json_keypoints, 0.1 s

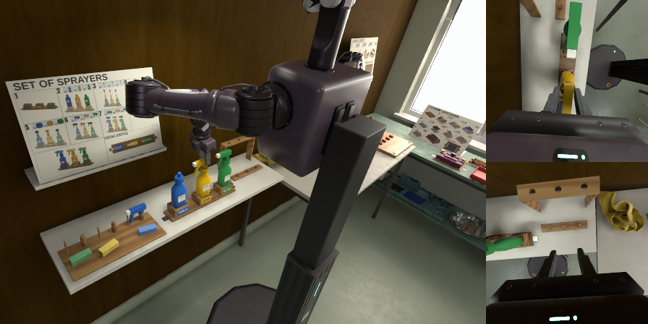R 413 -300 1052, 18 0 -98, -1 -100 0, 40. L 434 52 1025, 0 -17 -99, -100 1 0, 28. Base. Camera -351 731 1691, 55 -65 -53, -70 -70 13
{"right": {"points": [391.3, -299.7, 1170.4, 413.5, -269.9, 1052.4, 412.8, -329.9, 1052.4]}, "left": {"points": [434.3, 72.9, 1143.7, 409.7, 52.8, 1025.5, 457.8, 52.2, 1025.4]}, "base": [0.0, 0.0, 0.000]}

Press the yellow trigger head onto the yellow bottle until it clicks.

{"right": {"points": [391.6, -299.7, 1170.2, 413.8, -269.8, 1052.3, 413.1, -329.8, 1052.2]}, "left": {"points": [434.5, 73.1, 1143.6, 407.5, 53.0, 1025.4, 460.3, 52.4, 1025.3]}, "base": [-0.1, 0.0, 0.000]}
